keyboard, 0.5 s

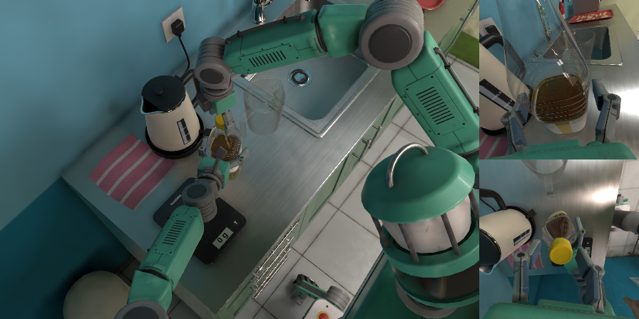R -66 914 577, 1 100 0, 55 0 -84, 60. L -63 1049 577, 25 37 89, 96 0 -27, 99. Base. Camera 1182, -2 89 46, 100 2 0

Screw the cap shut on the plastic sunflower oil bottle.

R> r8 L> a2 r3 s6 z3
